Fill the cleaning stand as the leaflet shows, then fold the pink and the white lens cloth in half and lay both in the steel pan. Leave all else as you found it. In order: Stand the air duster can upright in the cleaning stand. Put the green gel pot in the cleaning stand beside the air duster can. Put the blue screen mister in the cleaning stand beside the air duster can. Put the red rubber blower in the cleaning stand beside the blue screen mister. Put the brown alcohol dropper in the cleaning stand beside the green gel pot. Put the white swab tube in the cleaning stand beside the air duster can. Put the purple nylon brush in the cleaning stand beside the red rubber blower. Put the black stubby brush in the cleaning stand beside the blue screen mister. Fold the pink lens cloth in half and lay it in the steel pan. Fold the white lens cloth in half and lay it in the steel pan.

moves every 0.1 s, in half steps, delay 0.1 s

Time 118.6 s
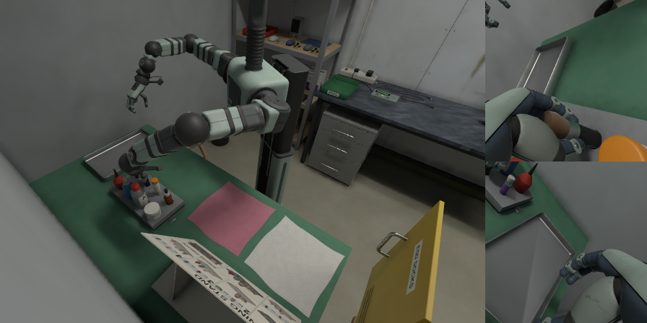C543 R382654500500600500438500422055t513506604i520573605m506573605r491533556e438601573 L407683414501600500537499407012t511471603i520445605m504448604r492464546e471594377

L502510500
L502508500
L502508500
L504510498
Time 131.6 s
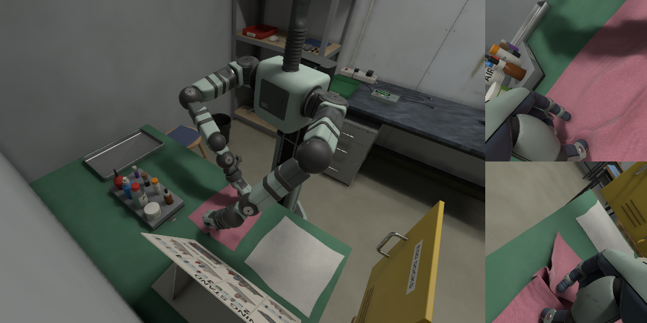C543 R510697402499600500579500438011t513520603i514550602m505537555r491534549e453618464 L481697369499600500579501439015t514474603i513431606m505463557r492466550e550601363

R504502500t501512497i500494499r500501498 Lt500490498i501518496m500500498r500499498
R502502500t501509498i501495499m500501499 L506506500t500490498i501515497m500500498
R500504502t501507499i501494499r500501499 Lt500491498i501512497r500499499
Rt501507499i501493499 L502504502t501492498i501508498m500499498r500499499
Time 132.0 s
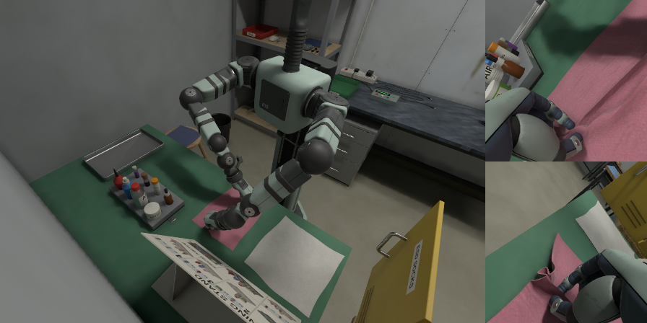C543 R511698401500600500579500439000t513532601i514545602m505537553r491535547e453619464 L482698368500600500579500439000t514466601i514448603m505463554r492465548e551601363

R500504504t501508498i501493498 L502504502
R500506504t501509497i501492497 Lt501492498i501508498r500499499
Rt501510497i501491497 L502506502
Lt501491497i501509497
hold
Rt502511496i502490496 Lt500491497
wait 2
R498506504t501510497i501492497 L502504502t501492498i501508498
R498504504t501509497i501493497 L502502502t500493498i500507498
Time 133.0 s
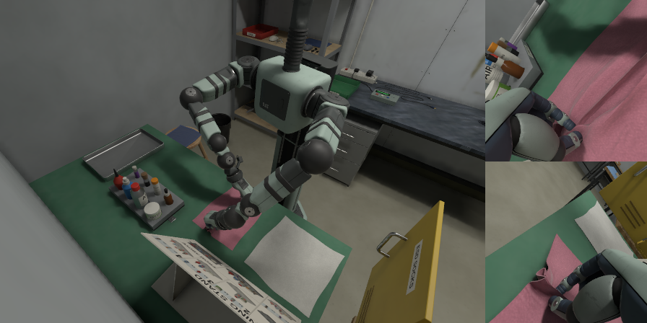C543 R511697401500600499579500438000t513532603i515544603m505538553r491536547e453619464 L482698368500600500579500439000t514464602i514449603m505462552r492464547e551601363

R498502504t501508498i501493498 L500500502
R500496504 L500496502i501507498
R500486504 L500484502
R498474502 L502472504t501494498
R498462502 L504462504
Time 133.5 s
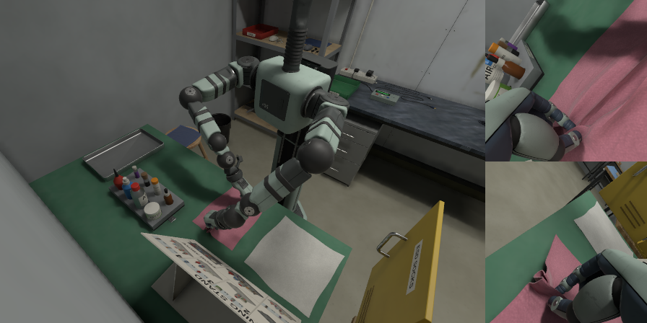C543 R511696401500600500579500438000t513531603i515544604m505538553r491536547e453618464 L482696368500600500579500439000t513463602i514450603m505462552r492464547e551599363

R500456500 L504456504
R500458500 L502460504
R500466500 L502468504
R498482500 L502480504
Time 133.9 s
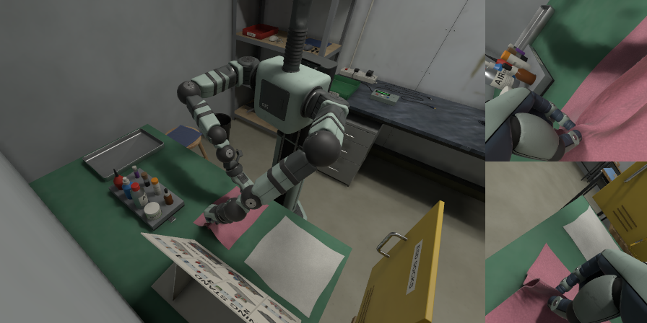C543 R511688401500600500579500439000t513531603i515544604m505538553r491536547e452612465 L483688369500600499579499439000t514463602i514450603m505462552r492464547e553593363

R500494502
hold
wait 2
Li500505499
R502490502 L500490504
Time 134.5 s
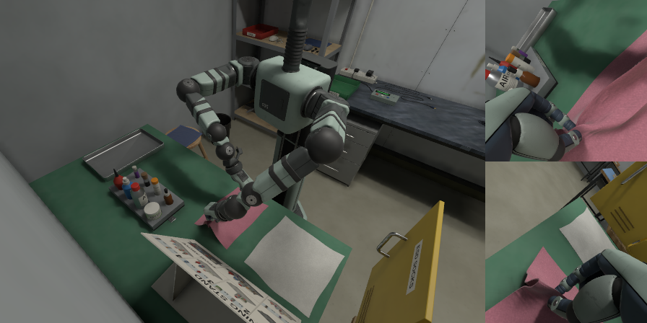C543 R510685400500600500579500438000t513531603i515544604m505538553r491536547e452610465 L483686369500600500579499439000t514463602i514450603m505462552r492464547e554591363

R502474502 L500474504
R500452502e496478506 L500452502
R500432504e494468508 L502432502i501505498
R500420504 L500418502
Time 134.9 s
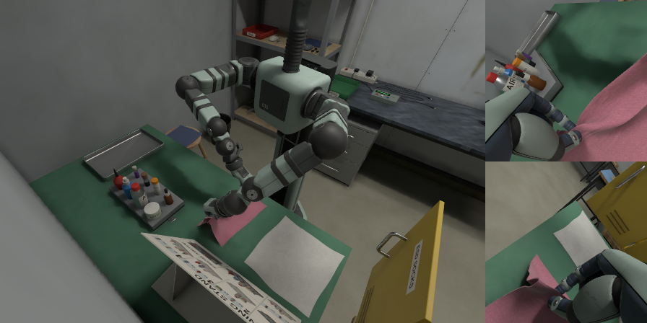C543 R510678400500600500579500439000t513531603i515544604m505538553r491536547e451607465 L483679369501600500579499439000t513463602i513450604m505462552r492464547e556588364

R500416502 L500414504
R498416502 L500416504
R496416502 L496418502
R490422504500496500500e498460514 L492422500500496500500
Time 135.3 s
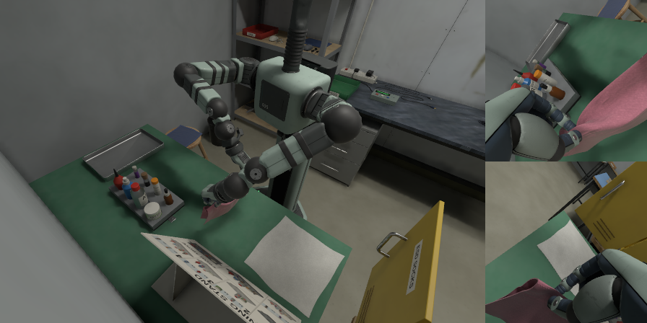C543 R510660400500600500579500439000t513531603i515544604m505538553r491536547e451596467 L483660369500600499579499439000t514463602i514450604m505462552r492464547e560577366

R478428507500490498500 L490428498500490500500
R466436509500484498500 L488436496500484500500e510480506
R460444509500480500500 L484442496500480500500
R456448511500478500500 L484448494500478500500
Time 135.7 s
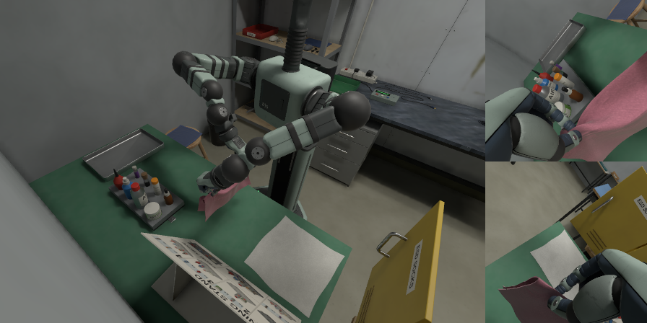C543 R505645402500600500584500446000t513531603i515544604m505538553r491536547e450587471 L480646368500600500584499446000t514463602i514450604m505462552r492464547e564570369

R452452511500476500500 L484452494500476500500
R450454511500476500500 L480452493500476500500
R450456509500478500500 L480454495500478500500
R456462507500480500500 L484460498500480500500
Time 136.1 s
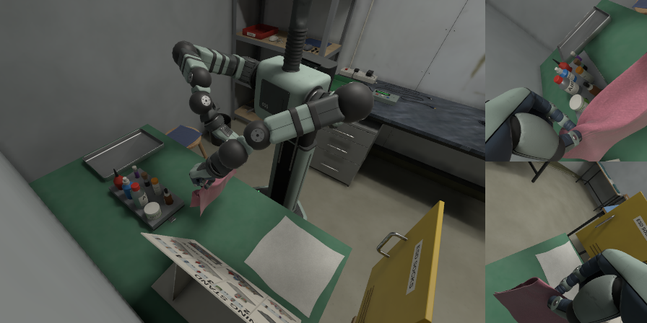C543 R494635403501600500592499461000t513531603i515544604m505538553r491536547e450580475 L476635366501600500592499462000t513463602i514450604m505462552r492464547e565566371

R468470507500484502500 L490470498500484500500
R480480505500490502500 L494480500500490500500
hold
L500498502
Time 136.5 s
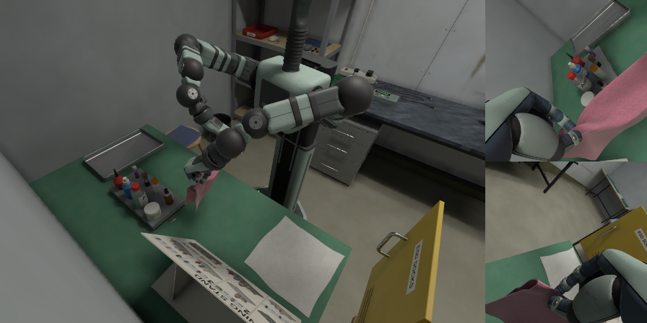C543 R487629404500600500596500471000t513531603i515544604m505538553r491536547e453574476 L474630365501600500596499471000t513463602i514450604m505462552r492464547e564563373

hold
hold
hold
hold
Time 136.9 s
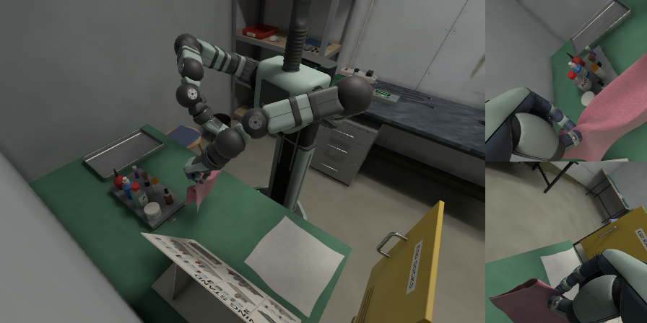C543 R487629404500600500596500471000t513531603i515544604m505538553r491536547e453574476 L474630365501600500596499471000t513463602i514450604m505462552r492464547e564563373

R502500504
hold
hold
hold
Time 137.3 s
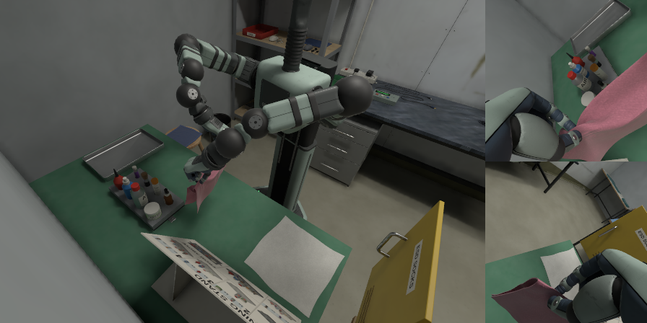C543 R487629404500600500596500471000t513531603i515544604m505538553r491536547e453574476 L474630365501600500596499471000t513463602i514450604m505462552r492464547e564563373

hold
hold
B501498498
B505491494
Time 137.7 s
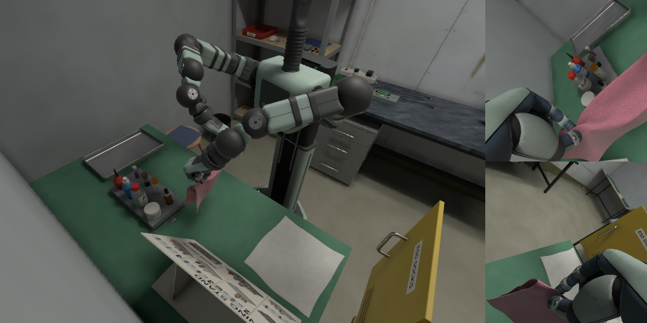C543 R487629404500600500596500471000t513531603i515544604m505538553r491536547e453574476 L474630365501600500596499471000t513463602i514450604m505462552r492464547e564563373

B511481487
B516471479
B520462472
B524455467
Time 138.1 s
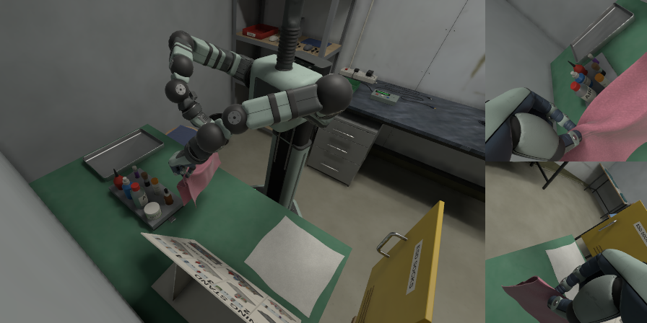C543 R474629411500600500594500466000t513531603i515544604m505538553r491536547e445574483 L459630372501600501594500467000t513463602i514450604m505462552r492464547e551563376

B528449464
B530446461
B530443459
B530442458
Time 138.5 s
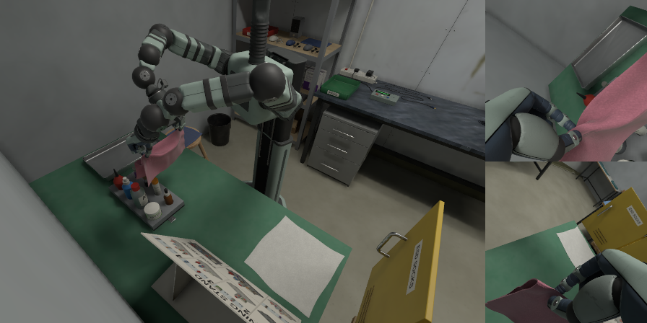C543 R442630431500600500590500456000t513531603i515544604m505538553r491536547e422574504 L422630394501600500590499456000t514463602i514450604m505462552r492464547e517563386

B530443459
B528447461
B526451465
B523458469
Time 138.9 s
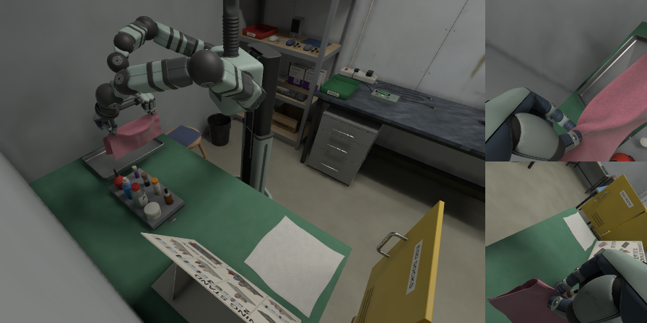C543 R411630456500600500584500445000t513531603i515544604m505538553r491536547e400574531 L386630422501600500584499445000t514463602i514450604m505462552r492464547e480563402

B519466475
B514475481
B509484488
B504493495
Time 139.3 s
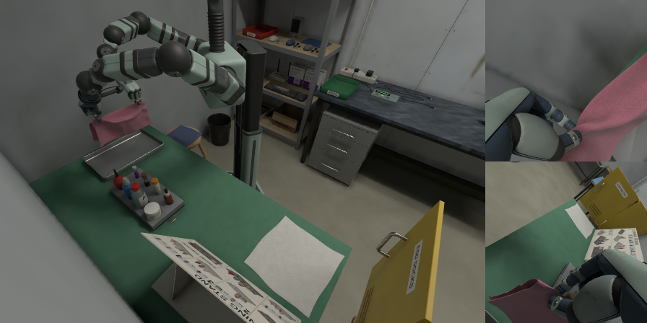C543 R394630472500600499579500439000t513531603i515544604m505538553r491536547e388574550 L368630440501600500580499440000t514463602i514450604m505462552r492464547e457563415

hold
hold
hold
hold
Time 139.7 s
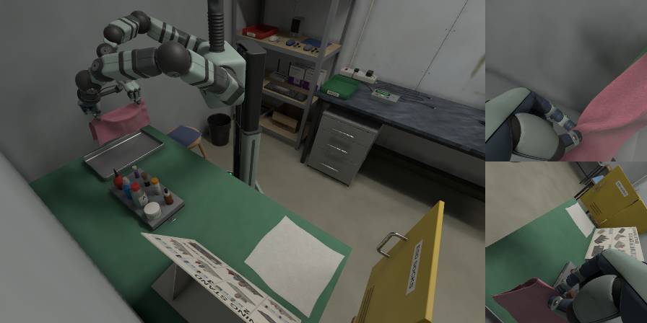C543 R395629472500600500579500439000t513531603i515544604m505538553r491536547e387574552 L368629440501600500580500439000t514463602i514450604m505462552r492464547e455563417

hold
hold
hold
hold
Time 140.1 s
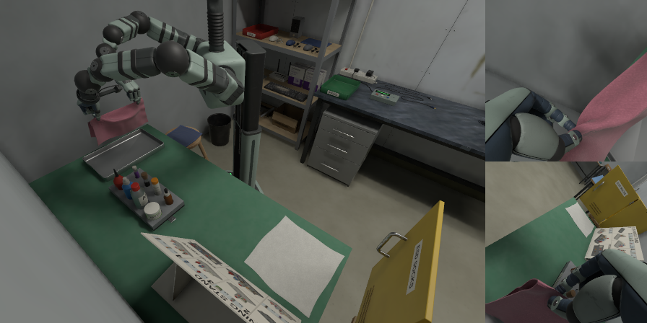C543 R394630473500600500579500439000t513531603i515544604m505538553r491536547e387574552 L367630441501600500580499439000t514463602i514450604m505462552r492464547e455563417

hold
hold
hold
hold
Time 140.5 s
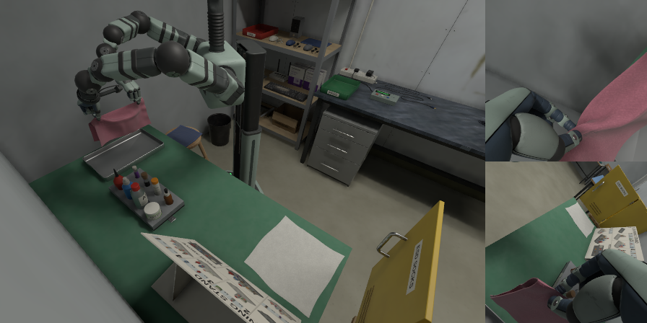C543 R394629472500600500579500439000t513531603i515544604m505538553r491536547e387574552 L367630440501600500580499439000t514463602i514450604m505462552r492464547e455563417

hold
hold
hold
hold
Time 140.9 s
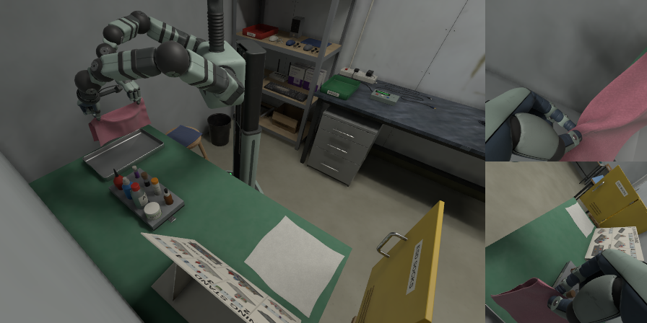C543 R394629472500600500579500439000t513531603i515544604m505538553r491536547e387574552 L367630440501600500580499439000t514463602i514450604m505462552r492464547e455563417

hold
hold
hold
hold
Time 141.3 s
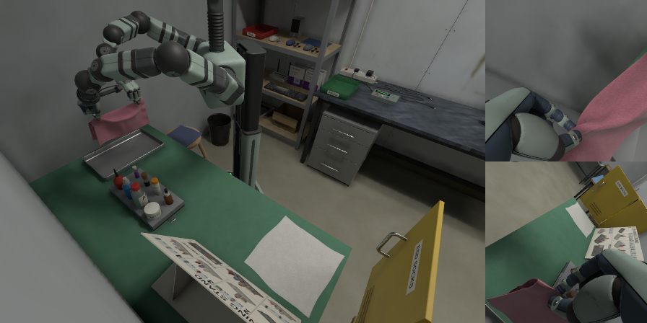C543 R394630472500600500579500439000t513531603i515544604m505538553r491536547e387574552 L367630440501600500580499439000t514463602i514450604m505462552r492464547e455563417

hold
hold
hold
hold
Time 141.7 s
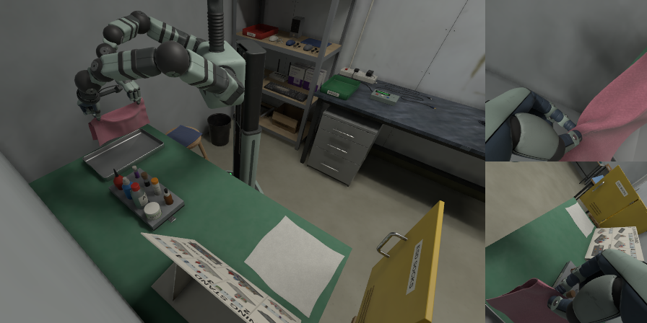C543 R394629472500600500579500439000t513531603i515544604m505538553r491536547e387574552 L367630440501600500580499439000t514463602i514450604m505462552r492464547e455563417

hold
hold
hold
hold
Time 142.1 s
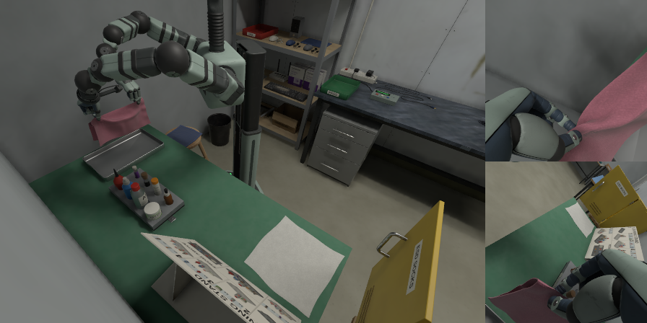C543 R394629472500600500579500439000t513531603i515544604m505538553r491536547e387574552 L367630440501600500580499439000t514463602i514450604m505462552r492464547e455563417

hold
hold
R502518502 L502516502
R502536502 L500536502
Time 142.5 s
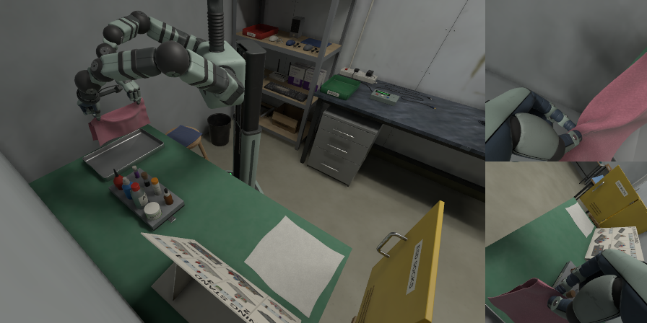C543 R394630472500600500579500439000t513531603i515544604m505538553r491536547e387574552 L367630440501600500580499439000t514463602i514450604m505462552r492464547e455563417

R500552502500502500500 L498554502500502500500
R498562502 L498562502
R500568502 L498566502
R502566502 L498566502
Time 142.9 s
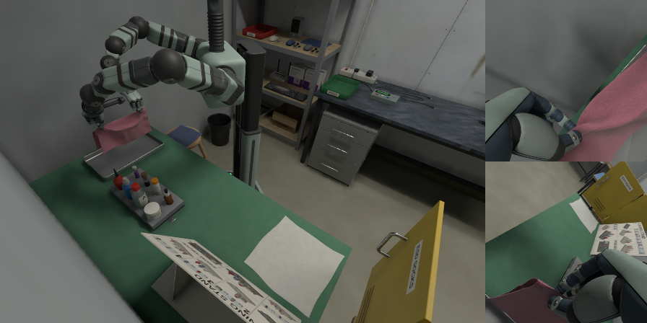C543 R393642472500600500579500438000t513531603i515544604m505538553r491536547e384579551 L367642440501600500579499439000t514463602i514450604m505462552r492464547e451567415

R502566502 L500566504500502500500
R500566502500502500500e488544492 L500566504
R500566502 L498564502
R498564504 L496562504498502502500
